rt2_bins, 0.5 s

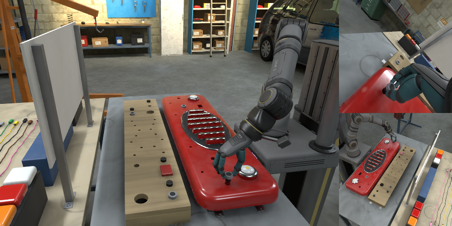R 379 335 956, 0 -1 -100, 100 0 0, 16, tips 13 24 104, 18 53 106, 4 52 105. Base. Camera 623 846 1374, -15 -90 -41, -99 16 0

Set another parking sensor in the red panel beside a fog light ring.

0 128 128 118 128 128 128 251 128 128 128 128 128 128 128 128 128 128 128 128
